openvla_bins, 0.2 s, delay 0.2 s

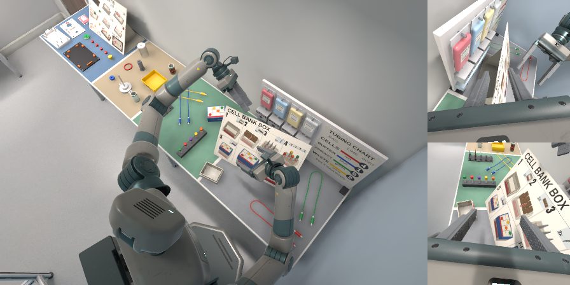R 156 62 1166, -39 -23 89, 80 -56 21, 106. L 148 -160 1167, 63 72 30, -28 57 -77, 45. Camera 2148, -8 -45 -89

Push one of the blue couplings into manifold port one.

96 145 151 120 123 102 211 130 136 135 128 130 137 90
